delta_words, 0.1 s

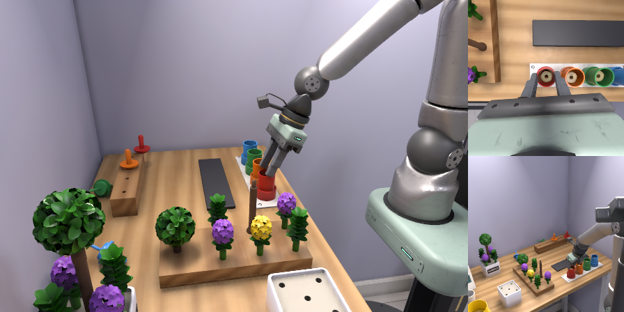R 88 373 725, -39 92 -7, -26 -4 97, 34. Base. Camera 462, 1 43 90, 100 -1 0

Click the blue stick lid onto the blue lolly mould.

R left 3 up 17 near 3 ccw 2
